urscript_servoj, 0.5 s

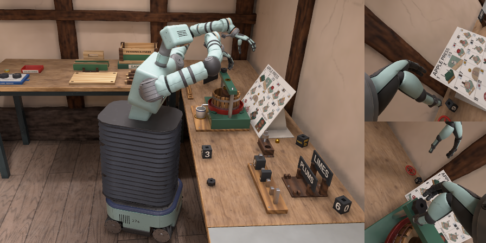R joints 131 16 -63 86 109 -103 99, 424 210 1042, 0 0 -100, 83 56 0, 51, tips 12 7 104, 18 71 105, 3 71 105. L joints 62 114 -19 108 122 -60 32, 538 360 1111, 33 -9 -94, -91 24 -34, 71, tips 13 3 105, 18 -81 105, 3 -81 105. Torso joints 125. Base. Camera 561 -1702 1689, -17 87 -47, 98 21 3
servoj([2.2797, 0.2721, -1.1004, 1.4984, 1.8991, -1.7905, 1.7345]) # right
rq_move(94) # right
set_thumb([0.012, 0.007, 0.104]) # right
set_index([0.018, 0.071, 0.105]) # right
set_middle([0.003, 0.071, 0.105]) # right
servoj([1.0758, 1.9918, -0.3238, 1.8865, 2.1313, -1.0465, 0.5639]) # left
rq_move(29) # left
set_thumb([0.013, 0.003, 0.105]) # left
set_index([0.018, -0.081, 0.105]) # left
set_middle([0.003, -0.081, 0.105]) # left
set_torso([0.125])
set_base([0.000, 0.000, 0.0000])

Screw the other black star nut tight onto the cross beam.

servoj([2.3395, 0.4764, -1.0840, 1.6283, 2.0694, -1.8727, 1.8060]) # right
rq_move(69) # right
set_thumb([0.012, 0.004, 0.104]) # right
set_index([0.018, 0.075, 0.105]) # right
set_middle([0.003, 0.075, 0.105]) # right
servoj([1.0762, 1.9893, -0.3213, 1.8869, 2.1292, -1.0502, 0.5674]) # left
rq_move(28) # left
set_thumb([0.013, 0.003, 0.104]) # left
set_base([0.000, 0.000, 0.0002])
